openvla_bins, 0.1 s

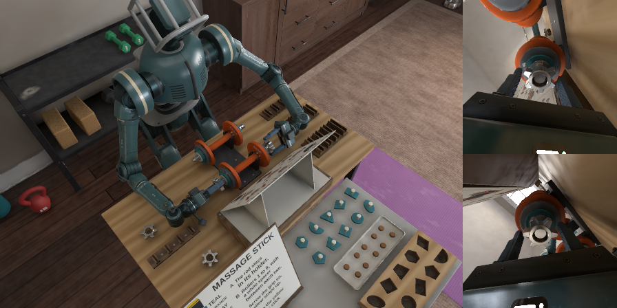R -55 122 1339, 74 -54 40, -33 22 92, 68. L 164 -35 1453, -74 54 -39, 38 82 43, 68. Base. Camera 1216, -3 -61 -79

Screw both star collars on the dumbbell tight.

128 128 128 123 132 125 158 128 128 128 133 124 131 158 128 128 128
